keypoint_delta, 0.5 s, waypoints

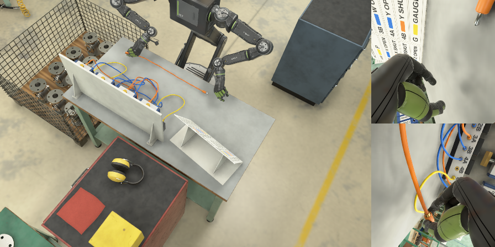R -339 1684 1460, -86 50 12, -5 14 -99, 4, tips 15 32 124, 16 57 126, 6 45 63, -10 42 56, -22 41 51. L 308 1697 1121, 60 67 -43, 59 0 81, 18, tips 15 -24 125, 15 -71 126, 6 -44 75, -10 -40 66, -22 -39 59. Base. Camera 2550, 3 88 48, 100 -3 0

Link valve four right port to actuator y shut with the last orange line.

R513500496499500496499498505t501509498i501491497m500499501r500500500l500500500 L500500500503500504498500496t500500500i500500500m500500500r500500500l500500500 B504487500
